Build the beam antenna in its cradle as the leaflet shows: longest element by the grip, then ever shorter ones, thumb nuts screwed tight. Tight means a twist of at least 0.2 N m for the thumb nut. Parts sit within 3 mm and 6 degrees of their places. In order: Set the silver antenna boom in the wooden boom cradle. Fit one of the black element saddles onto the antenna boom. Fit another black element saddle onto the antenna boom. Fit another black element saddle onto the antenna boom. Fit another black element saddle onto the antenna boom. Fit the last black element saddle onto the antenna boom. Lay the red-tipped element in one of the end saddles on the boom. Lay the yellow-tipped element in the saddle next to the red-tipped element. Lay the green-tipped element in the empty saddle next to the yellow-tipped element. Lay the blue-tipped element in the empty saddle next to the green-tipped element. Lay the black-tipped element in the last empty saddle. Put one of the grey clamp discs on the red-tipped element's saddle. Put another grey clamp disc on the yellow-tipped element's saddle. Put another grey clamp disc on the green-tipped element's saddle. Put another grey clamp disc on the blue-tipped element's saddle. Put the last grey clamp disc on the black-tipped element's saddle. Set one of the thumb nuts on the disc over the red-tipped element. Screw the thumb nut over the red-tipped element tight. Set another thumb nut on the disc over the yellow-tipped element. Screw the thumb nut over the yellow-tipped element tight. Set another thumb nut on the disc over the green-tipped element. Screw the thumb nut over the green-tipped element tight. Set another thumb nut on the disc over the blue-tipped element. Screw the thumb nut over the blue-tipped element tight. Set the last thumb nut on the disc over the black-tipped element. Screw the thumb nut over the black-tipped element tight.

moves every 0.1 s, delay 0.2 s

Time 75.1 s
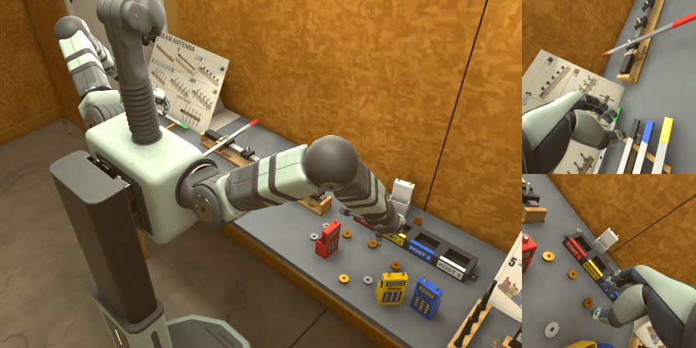C540 R575723451499600500567500574033t513517604i520562605m505562605r492534555e528620400 L399728611500600500409500458021t513478605i519444605m505444605r492466555e368629557

L461519514501480500500e495518507
L470515510501485500500
L481509506500490500500
hold
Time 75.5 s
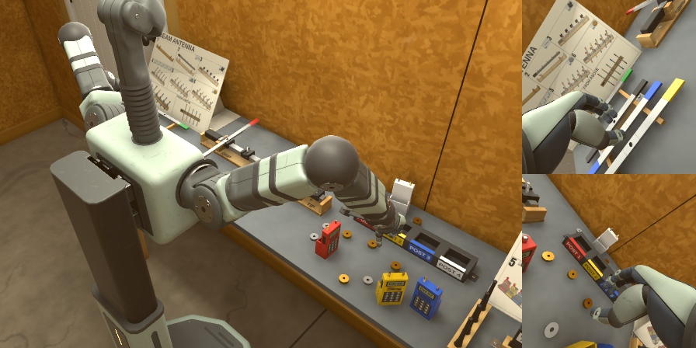C540 R575723451500600500567500574033t513517604i520562605m505562605r492534555e527620400 L379737619500600500429500430021t513478605i519444605m505444605r492466555e366637560

hold
hold
L500499499
L500505499501500500500
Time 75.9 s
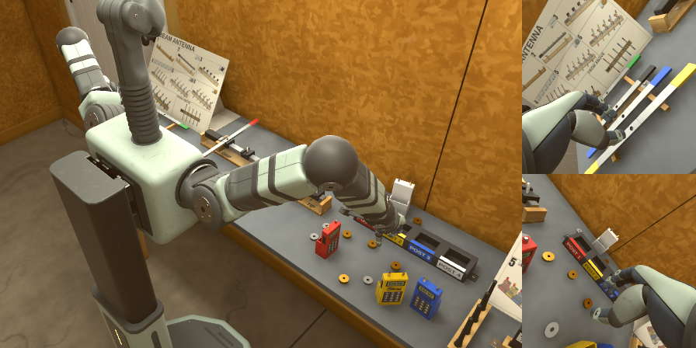C540 R575723451500600500567500574033t513517604i520562605m505562605r492534555e527620400 L377738620500600500432500427021t513478605i519444605m505444605r492466555e365638560

L500515499
L500521499
L501520500
L500516500
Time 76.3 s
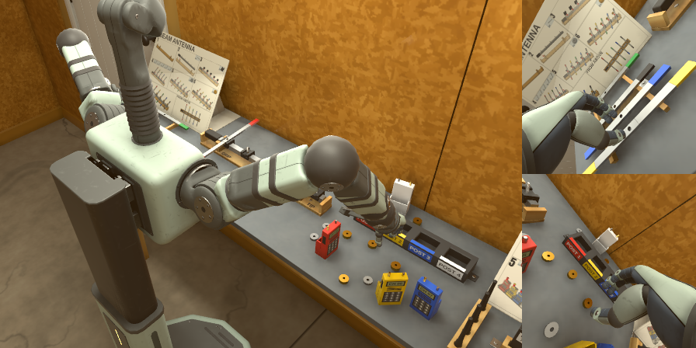C540 R575723450499600500567500574033t513517604i520562605m505562605r492534555e527620400 L378742620500600500432500427021t513478605i519444605m505444605r492466555e364642561

L500512499
L500507498
hold
L500502499t500496500i501503500m500502501
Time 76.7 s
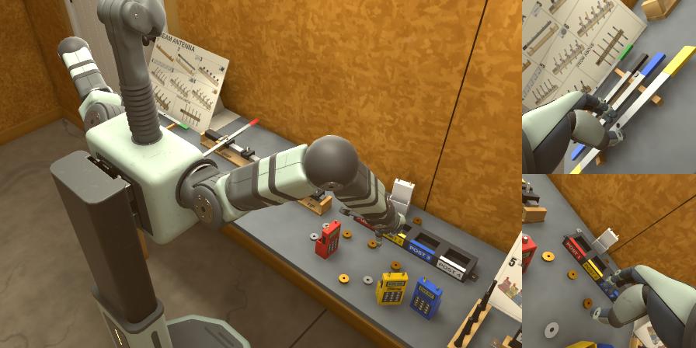C540 R575723451500600500567500574033t513517604i520562605m505562605r492534555e527620400 L378749620500600500432501427020t513478605i519444605m505446604r492466555e363647562

L500502499t500494500i501504500m500503501
Li500505500m500503501
Lt500496499i500501500m500500501
Lt501489496i499504498m500503498r500500499
